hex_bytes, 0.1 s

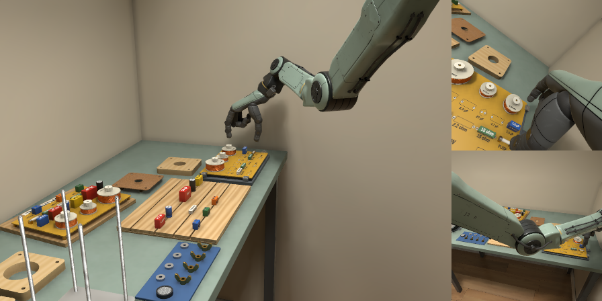R 56 415 1478, -3 100 0, -93 -3 36, 53, tips 19 8 149, 19 108 150, 8 53 90, -13 48 79. Camera 503, 0 30 95, 100 1 0

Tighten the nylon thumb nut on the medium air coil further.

80981380E800800800A9D80D8387977FF7D87B4800800800800800800
